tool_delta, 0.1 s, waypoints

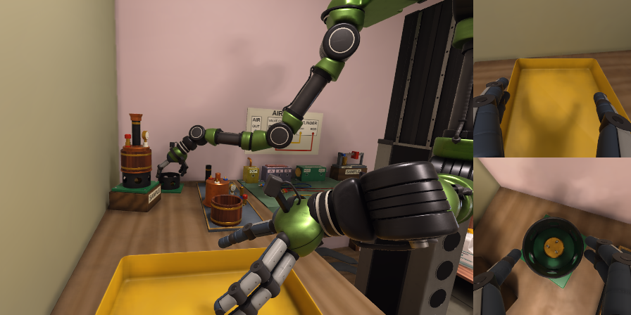R -290 283 1045, -37 84 39, 73 0 68, 99, tips 0 -58 145, 12 58 146, -12 58 147. L 2 212 294, -81 58 -9, -9 3 100, 126, tips 0 75 145, 12 -74 147, -12 -74 147. Base. Camera 361, 1 18 98, 100 -6 0

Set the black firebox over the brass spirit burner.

R491501446500502500505t500495500i500504500m500505500 L500499499500500500500 B500500500
